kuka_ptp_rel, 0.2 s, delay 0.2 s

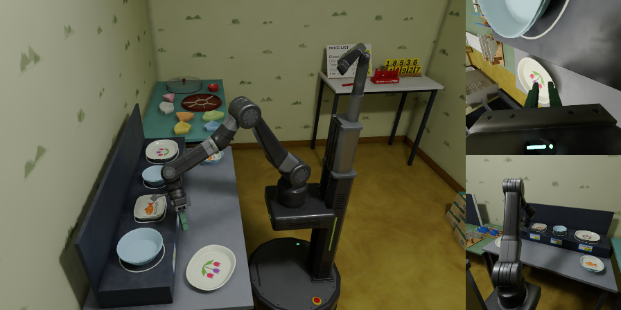R joints -20 44 69 38 71 -11, 562 268 133, -19 55 -81, 24 -78 -58, 18. Torso joints 410. Base. Camera 439 1198 1055, -7 -84 -54, -100 8 -1

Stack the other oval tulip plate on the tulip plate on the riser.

PTP_REL {A1 -0.39, A2 2.38, A3 1.83, A4 0.76, A5 -0.21, A6 -6.96}
